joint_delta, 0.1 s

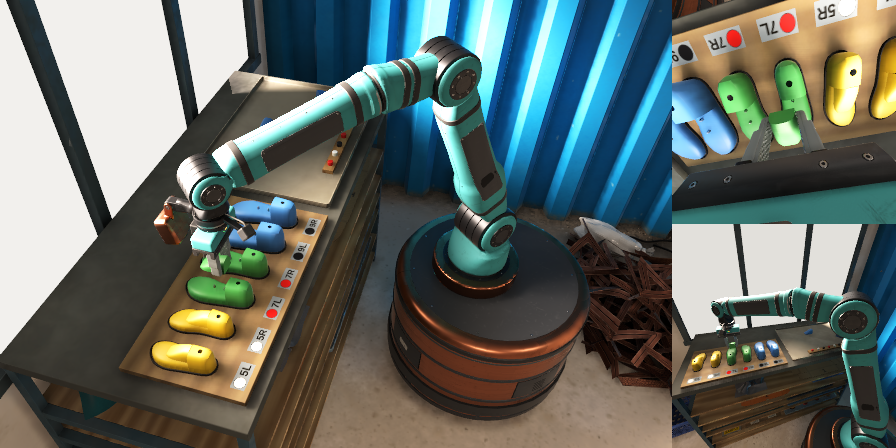R joints -50 19 84 0 78 46, 565 599 103, -1 -1 -100, -6 100 -1, 35. Camera 61 1299 1025, 24 -68 -70, -94 -34 1

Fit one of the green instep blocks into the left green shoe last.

R492516512503469508485
